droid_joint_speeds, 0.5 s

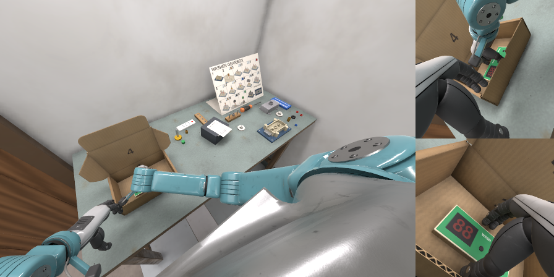R joints 31 -1 -52 79 -10 -73 54, 488 15 17, 0 0 -100, 100 0 0, 77, tips 15 1 124, 21 91 125, 4 95 125. L joints 1 19 -21 139 18 -90 5, 341 136 131, 0 1 -100, -87 50 0, 73, tips 15 -3 124, 21 -90 125, 4 -91 125. Torso joints 370. Base. Head -35 49. Camera 112 -45 623, 54 -38 -75, -58 -82 0

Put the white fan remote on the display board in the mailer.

[0.03, 0.02, 0.01, 0.22, 0.05, -0.21, -0.05, 0.22, 0.000, 0.000, 0.000, 0.000, 0.000, 0.000, 0.000, 0.000, 0.000, -0.09, 0.05, 0.18, 0.03, 0.06, 0.03, 0.00, 0.24, 0.000, 0.000, 0.000, 0.000, 0.000, 0.000, 0.000, 0.000, 0.000, 0.001, 0.000, 0.000, 0.000, 0.00, 0.00]
